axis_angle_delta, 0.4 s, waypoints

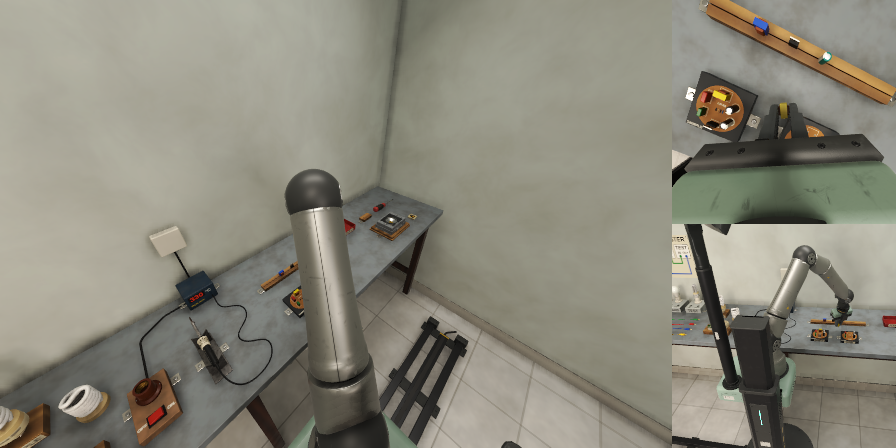R 484 -301 865, 29 12 -95, 49 -87 4, 15. Base. Camera -8 86 1522, 56 -59 -58, -73 -68 0

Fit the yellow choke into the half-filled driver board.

position: -0.7 -1.6 1.0; rotation: -0.09 -0.02 -1.00 32.2; gripper: 0.0
base: 0.0 0.0 0.0
